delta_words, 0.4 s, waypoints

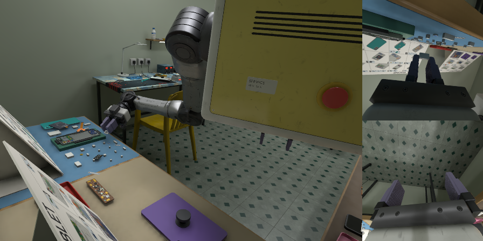R 434 402 844, 0 100 0, 92 0 -40, 94. L -277 393 852, -38 46 -80, 90 0 -43, 19. Base. Camera 1310, 3 37 93, 100 -9 0

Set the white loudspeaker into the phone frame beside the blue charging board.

R right 0 L right 3 down 17 away 43 tipnear 9 cw 18 tipleft 6 close 3 B500500500
